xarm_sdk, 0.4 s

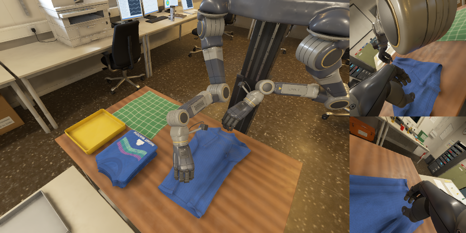R 526 13 867, 5 6 -100, 64 77 7, 15, tips 15 33 124, 21 63 125, 4 64 125, -12 62 122, -28 64 109. L 191 26 902, 12 -5 -99, -90 41 -13, 28, tips 15 -26 124, 21 -68 125, 4 -68 125, -12 -69 122, -28 -71 109. Base. Camera 834 195 1514, -57 -46 -68, -63 77 1
right.set_servo_cartesian([525.7, 12.9, 866.6, 175.8, 0.0, 140.1])
right.set_gripper_position(134)
right.move_thumb(15.1, 33.3, 123.5)
right.move_index(21.1, 63.4, 124.6)
right.move_middle(3.8, 63.5, 124.6)
right.move_ring(-12.4, 61.9, 121.5)
right.move_little(-27.5, 63.9, 108.8)
left.set_servo_cartesian([190.5, 25.5, 902.1, -172.3, 0.0, -114.2])
left.set_gripper_position(246)
left.move_thumb(15.1, -25.6, 124.4)
left.move_index(21.0, -68.3, 124.9)
left.move_middle(4.0, -68.4, 125.1)
left.move_ring(-12.4, -69.0, 121.6)
left.move_little(-28.1, -70.7, 109.4)
base.move(0.0, 0.0, 0.0)

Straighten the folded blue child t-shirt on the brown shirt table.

right.set_servo_cartesian([496.5, 16.7, 860.7, 176.7, 0.0, 128.3])
right.set_gripper_position(91)
right.move_thumb(15.2, 34.7, 123.8)
right.move_index(21.1, 60.6, 125.0)
right.move_middle(3.9, 61.6, 124.9)
right.move_ring(-12.4, 61.1, 121.5)
right.move_little(-27.7, 62.4, 109.2)
left.set_servo_cartesian([191.1, 25.1, 901.8, -171.9, -0.2, -114.7])
left.set_gripper_position(244)
left.move_thumb(15.2, -25.5, 124.4)
left.move_index(20.9, -68.3, 124.9)
left.move_ring(-12.4, -68.4, 121.6)
left.move_little(-28.0, -70.6, 109.4)
base.move(0.1, 0.0, 0.0)
